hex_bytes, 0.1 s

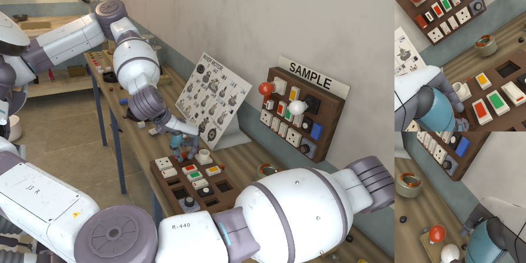R 372 571 495, 0 100 1, 56 -1 83, 32, tips 21 21 153, 21 94 155, 9 54 93. L -18 610 790, 1 100 0, -88 1 -47, 5, tips 21 -40 152, 24 -76 154, 9 -55 86. Camera 686, 2 54 84, 100 -4 0

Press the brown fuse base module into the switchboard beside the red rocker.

7FE7FF8008008007FFBA48008008008008008008008008008048037CB8008007FFEB17FA85A80E7F37A780D8007FA817
